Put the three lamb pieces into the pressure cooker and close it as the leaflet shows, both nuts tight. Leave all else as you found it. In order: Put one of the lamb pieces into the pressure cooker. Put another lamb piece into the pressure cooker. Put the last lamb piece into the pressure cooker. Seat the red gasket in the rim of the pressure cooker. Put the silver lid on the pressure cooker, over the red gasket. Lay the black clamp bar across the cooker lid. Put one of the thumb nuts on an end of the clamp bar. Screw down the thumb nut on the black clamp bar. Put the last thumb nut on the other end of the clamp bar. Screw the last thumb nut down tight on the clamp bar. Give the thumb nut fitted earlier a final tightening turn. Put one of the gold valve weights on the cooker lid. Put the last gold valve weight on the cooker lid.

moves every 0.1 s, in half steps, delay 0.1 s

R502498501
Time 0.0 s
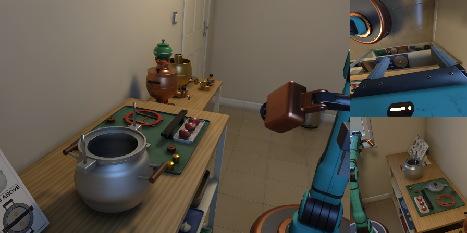C525 R580575342500600500473500404110

E493509
E476533
E451567
E425602
E405628
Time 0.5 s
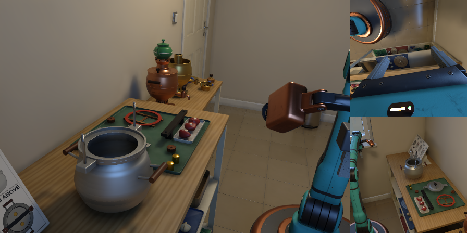C525 R580576342500600500473500404110

E395642
E397639
E411621
E434589
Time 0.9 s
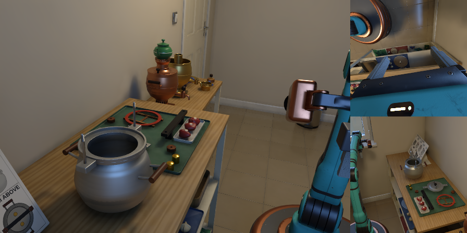C525 R580576342500600500473500404110

hold
hold
hold
hold
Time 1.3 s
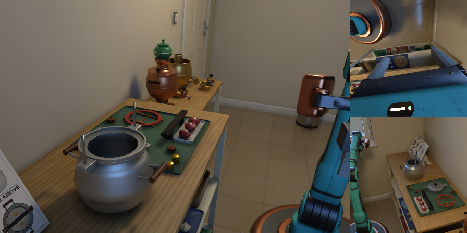C525 R580576342500600500473500404110

hold
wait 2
R497502521
R491510544501500502460
R479518578501500502460
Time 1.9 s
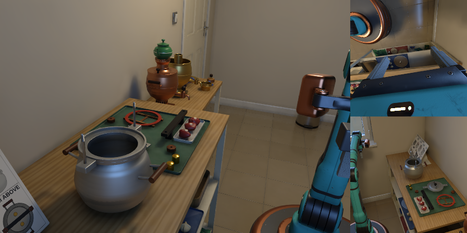C525 R579576344500600500473500404109

R473524605502502506460
R465532625502502508475
R463536635505502511500
R459538642508504514500
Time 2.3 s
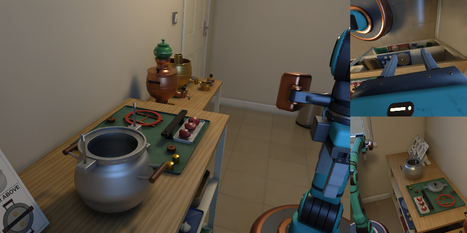C525 R574581361497600501472500404062

R459538643508504518500
R456538645510506520500
R456538646509504521500
R456538646511506521500
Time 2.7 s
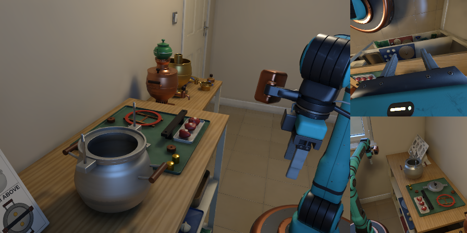C525 R567587382489599505470502405062

R456536646511506523500
R456536645510506522500
R456536647510504522500
R456538646510504522500
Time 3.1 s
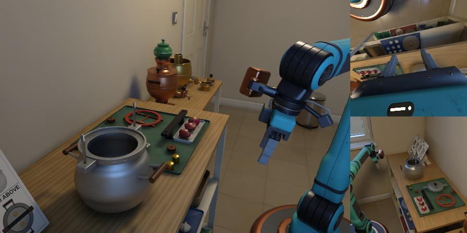C525 R560593404478597510467503406062

R455538645511504523500
R455538646510506522500
R455536645511506522500
R456536645510506523500
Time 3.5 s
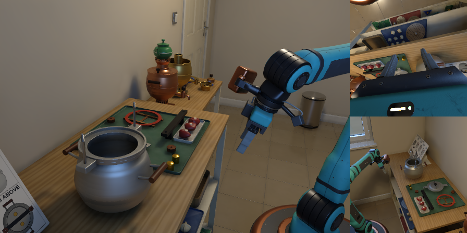C525 R553600426468594515464503407062

R456536644511506523500
R456538643510504522500
R454538645510504522500
R454538644509504524500
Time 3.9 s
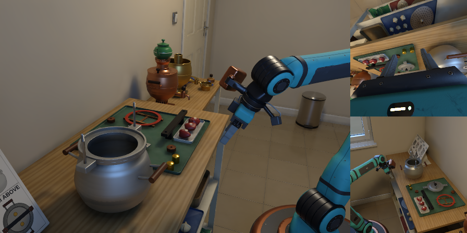C525 R546606448459589520462503408062

R455536645509506523500
R455536644510506523500
R456536645510506523500
R454538644509504523500
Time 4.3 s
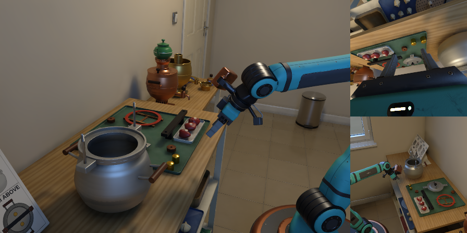C525 R539612470449583524459502409062

R455538643509504523500
R454538644509504523500
R455538642509504521500
R455538643507504519500
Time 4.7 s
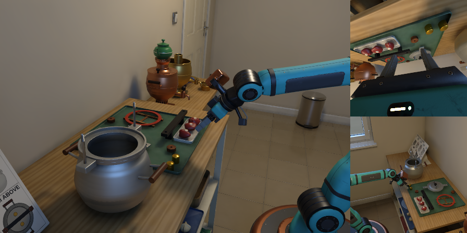C525 R532618492441575528457501410062

R456540640507504515500
R457540634504504511500
R462538621504504509500
R470532596
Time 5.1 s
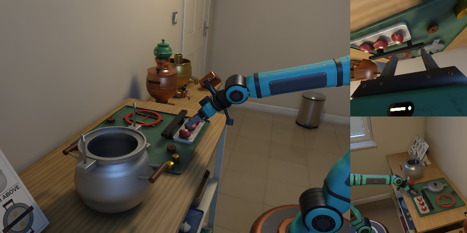C525 R525625512437571531456500410062

R477526570
R486516542
hold
hold
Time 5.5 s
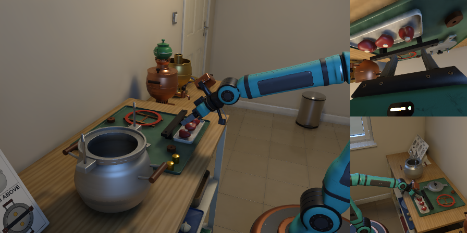C525 R522628521436570532455499410062

hold
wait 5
R504496499
hold
hold
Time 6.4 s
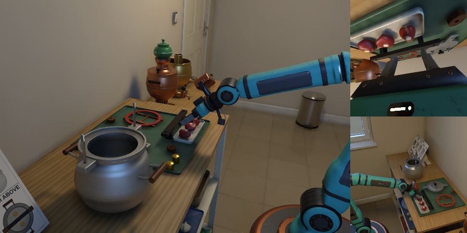C525 R522628522436570532455500411062

R502496500
hold
hold
R508508488500506502500
R512522481503512503500
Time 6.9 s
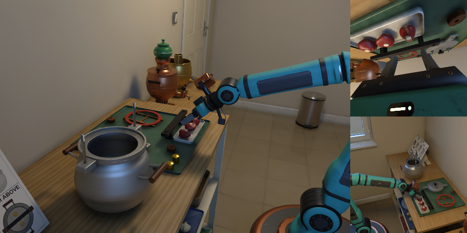C525 R522628522436569532455500411062

R511534477503514505500
R508542482503514505500
R498546492
R490550501501506502497
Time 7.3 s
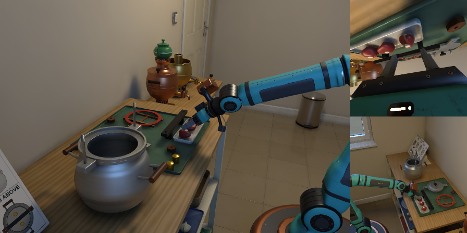C525 R523634519437567538448500414062

R487544506
R487536506
R493524504500500500497
hold
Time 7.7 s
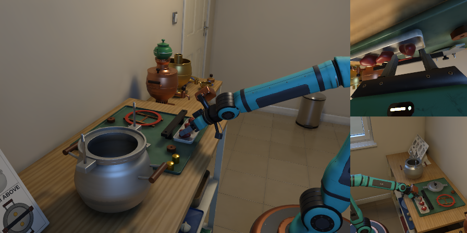C525 R521641520437567539447500415056

R500504500500500500497
hold
R502498499500500500497
hold
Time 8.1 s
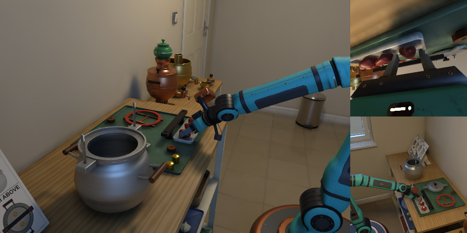C525 R521641520437567539447500415050

R502496499500500500497
hold
R500498500500500500497
hold
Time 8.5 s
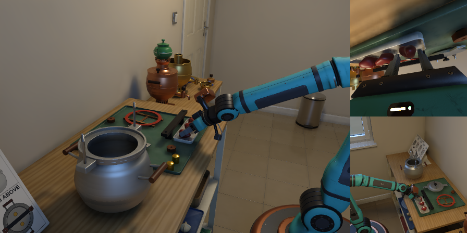C525 R521641520437567539447500415044

R502498499500500500497
hold
hold
R502476499501500502497
R502452499
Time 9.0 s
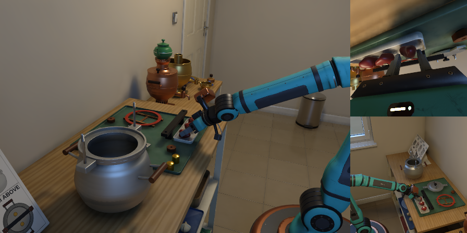C525 R521641520437567539448500415042

R499416498500500500500
R498390492499500498500
R488370481499498492500
R481364466498496488500
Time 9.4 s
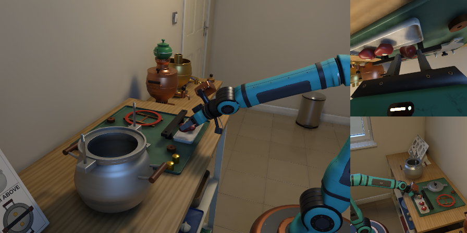C525 R521630519437567539447500415042

R470364451496494482500
R461368437495492477500
R454378426493490473500
R448386418491488471500
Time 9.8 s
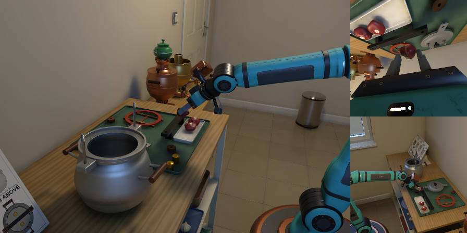C525 R516609512443574536450504413042

R444394410491488471500
R442398404490486472500
R436406399490486471500
R433414395491486471500
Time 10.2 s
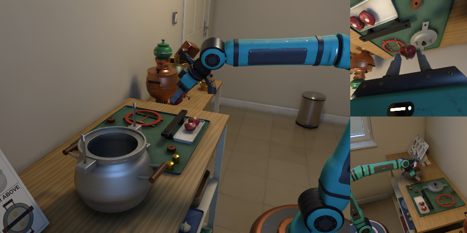C525 R507593499453584529456507410042

R430420392490486472500
R428426390488486472500
R426432387489486471500
R424440383488486471500
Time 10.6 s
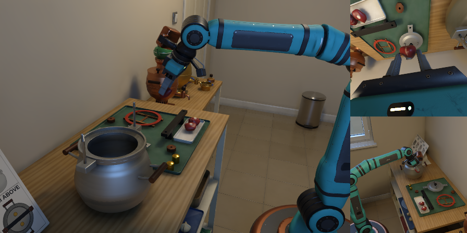C525 R496581482465591522465508407042

R421448380487486471500
R421456379487486473500
R420464377486486474500
R420474376487486473500
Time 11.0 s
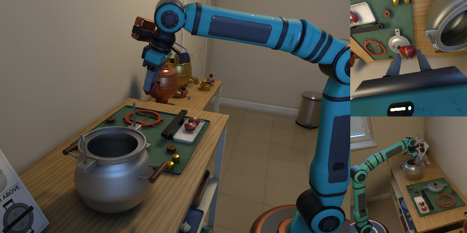C525 R484573464478597514473507404042

R418488376487486473500
R418504377485486474500
R420528383487486478500
R429552393488488480500
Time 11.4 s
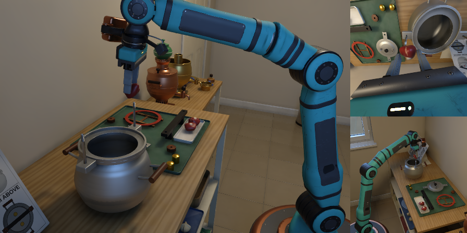C525 R472571445491599506481504402042

R443576415490492485500
R459588440493496490500
R478582465
R493566485
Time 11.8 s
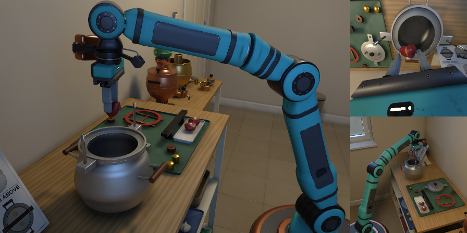C525 R462583432499600501486501401042

R499540496
R502520500
hold
hold
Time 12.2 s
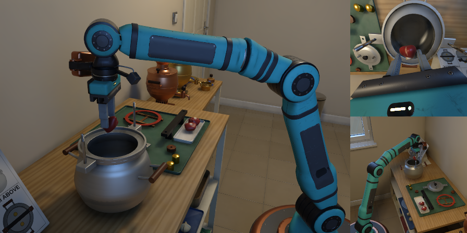C525 R462590430500600500486500401042

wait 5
R503496504
hold
hold
R511510494
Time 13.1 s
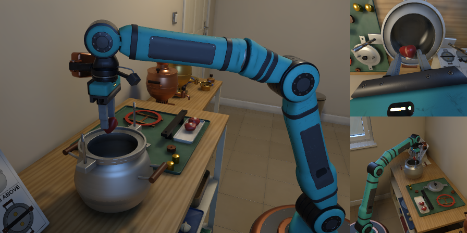C525 R461590430500600500486500401042

R518528485
R524554476
R524572472
R519590478
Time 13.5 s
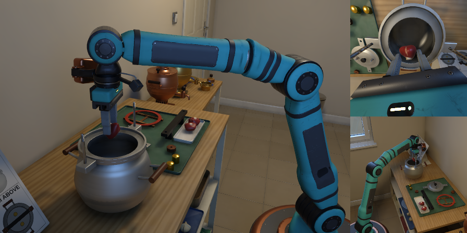C525 R464596428500600500486500401042

R512600488
R508606497
R504610499
R504600501
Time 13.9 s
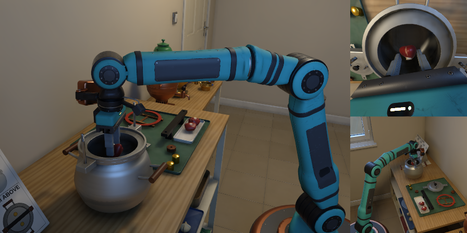C525 R465613426500600500486500401042

R502584502
R502562502
R502546502500498500515
R502528502
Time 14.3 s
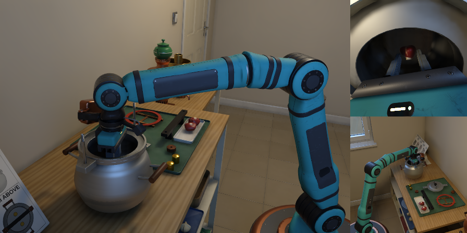C525 R465625426500600500486500401043

hold
hold
hold
hold
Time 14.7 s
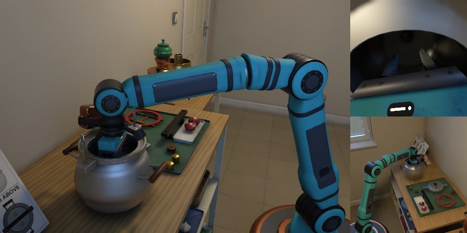C525 R465627426500600500486500401057

R502476500
R502450500
R502416500
R504390501
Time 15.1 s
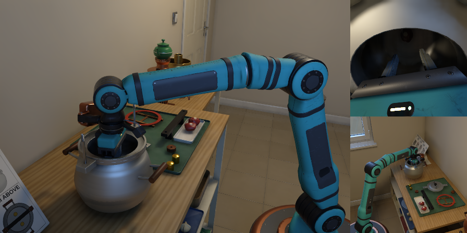C525 R465622426500600500486500401057

R502368502
R503360504
R502364510
R502378522500502500506
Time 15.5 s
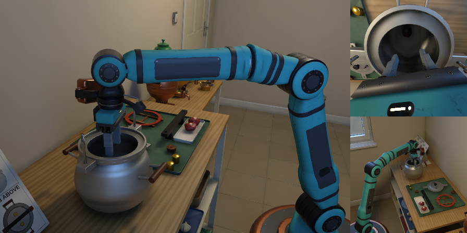C525 R465602426500600500486500401057

R502398550500502502500
R503416583501502504500
R508436614501504506500
R512454636504504507500
